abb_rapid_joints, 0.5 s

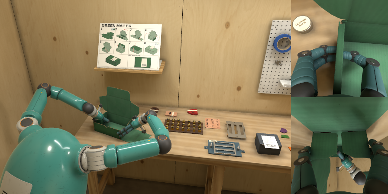R joints 98 70 -66 92 -48 55 28, 563 -79 869, -1 79 -62, -100 -2 -1, 126, tips 0 -81 142, 12 79 144, -12 83 142. L joints 127 63 -100 117 -125 68 6, 596 130 837, 62 3 -78, 3 -100 -1, 5, tips 0 11 127, 12 -11 129, -12 -11 129. Torso joints 346. Base. Camera -609 -905 1863, 76 44 -47, 49 -87 -2
T_ROB_R: MoveAbsJ [97.8,69.6,-65.8,91.9,-47.9,54.8,27.9], vmax, fine, tool0;
T_ROB_R: g_MoveTo 126.1;
T_ROB_R: Set_thumb [0.0,-81.2,142.3];
T_ROB_R: Set_index [11.5,78.7,143.5];
T_ROB_R: Set_middle [-11.5,83.1,141.9];
T_ROB_L: MoveAbsJ [127.2,62.8,-100.5,117.3,-125.2,68.1,6.3], vmax, fine, tool0;
T_ROB_L: g_MoveTo 5.1;
T_ROB_L: Set_thumb [0.0,10.9,126.8];
T_ROB_L: Set_index [11.5,-11.2,129.0];
T_ROB_L: Set_middle [-11.5,-11.5,129.1];
Set_torso [346.3];
Set_base [0.0,0.0,0.0];

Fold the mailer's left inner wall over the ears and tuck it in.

T_ROB_R: MoveAbsJ [97.9,69.2,-65.9,91.4,-47.9,55.0,27.8], vmax, fine, tool0;
T_ROB_R: Set_thumb [0.0,-79.2,143.3];
T_ROB_R: Set_index [11.5,78.5,143.6];
T_ROB_R: Set_middle [-11.5,80.8,142.6];
T_ROB_L: MoveAbsJ [125.0,61.8,-101.5,117.2,-130.0,68.1,9.0], vmax, fine, tool0;
T_ROB_L: g_MoveTo 0.0;
T_ROB_L: Set_thumb [0.0,2.9,123.8];
T_ROB_L: Set_index [11.5,-5.2,126.1];
T_ROB_L: Set_middle [-11.5,-4.5,126.1];
Set_base [0.0,0.1,0.0];
